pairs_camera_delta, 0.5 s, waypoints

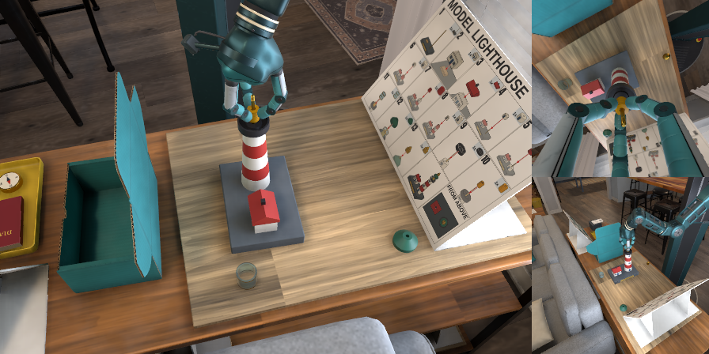R -22 -114 771, 1 58 82, 68 -60 42, 14, tips 0 -13 152, 15 9 152, -14 8 152. Base. Camera 792, -1 -60 -80

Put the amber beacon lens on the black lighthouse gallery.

position x=+0 y=+6 z=+8 rotation rx=-0.1 ry=+0.0 rz=+0.0 grip=-14 thumb thumb_x=+0 thumb_y=+8 thumb_z=-4 index index_x=-10 index_y=-6 index_z=-5 middle middle_x=+11 middle_y=-6 middle_z=-6 | base forward=+0 left=+0 turn_left=-0.1
